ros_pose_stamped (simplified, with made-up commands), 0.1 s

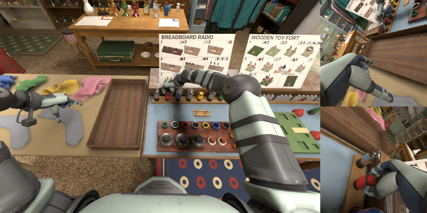R 646 -32 831, 0 0 -100, 51 86 0, 25, tips 12 20 104, 20 58 105, 6 57 105, -9 34 54. L 402 387 975, 0 0 -100, -86 50 0, 61, tips 12 11 103, 13 -89 104, 5 -36 62, -9 -34 55. Base. Camera 128 14 1396, 59 0 -81, 2 -100 1
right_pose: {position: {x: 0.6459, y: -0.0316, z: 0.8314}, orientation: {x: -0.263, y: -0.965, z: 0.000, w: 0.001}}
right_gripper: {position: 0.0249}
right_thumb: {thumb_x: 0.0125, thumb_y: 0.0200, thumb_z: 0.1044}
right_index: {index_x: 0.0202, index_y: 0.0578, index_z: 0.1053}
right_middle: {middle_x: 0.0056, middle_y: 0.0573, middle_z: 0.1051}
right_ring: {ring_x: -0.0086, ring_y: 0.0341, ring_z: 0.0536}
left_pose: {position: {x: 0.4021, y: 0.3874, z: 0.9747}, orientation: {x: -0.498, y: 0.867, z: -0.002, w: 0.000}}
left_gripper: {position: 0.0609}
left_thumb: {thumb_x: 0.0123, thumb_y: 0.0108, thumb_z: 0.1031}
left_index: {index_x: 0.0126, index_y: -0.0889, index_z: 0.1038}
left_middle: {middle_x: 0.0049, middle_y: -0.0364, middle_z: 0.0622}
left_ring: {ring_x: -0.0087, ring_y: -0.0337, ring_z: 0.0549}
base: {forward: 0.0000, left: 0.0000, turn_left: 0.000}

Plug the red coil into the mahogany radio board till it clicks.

right_pose: {position: {x: 0.6453, y: -0.0320, z: 0.8382}, orientation: {x: -0.263, y: -0.965, z: -0.001, w: 0.001}}
right_gripper: {position: 0.0099}
right_thumb: {thumb_x: 0.0143, thumb_y: 0.0377, thumb_z: 0.0992}
right_index: {index_x: 0.0192, index_y: 0.0482, index_z: 0.1026}
right_middle: {middle_x: 0.0049, middle_y: 0.0494, middle_z: 0.1022}
right_ring: {ring_x: -0.0086, ring_y: 0.0340, ring_z: 0.0525}
left_pose: {position: {x: 0.4021, y: 0.3875, z: 0.9747}, orientation: {x: -0.498, y: 0.867, z: -0.002, w: 0.000}}
left_gripper: {position: 0.0613}
left_thumb: {thumb_x: 0.0124, thumb_y: 0.0108, thumb_z: 0.1032}
left_index: {index_x: 0.0126, index_y: -0.0898, index_z: 0.1037}
left_middle: {middle_x: 0.0049, middle_y: -0.0364, middle_z: 0.0623}
left_ring: {ring_x: -0.0087, ring_y: -0.0337, ring_z: 0.0546}
base: {forward: 0.0000, left: -0.0002, turn_left: 0.000}
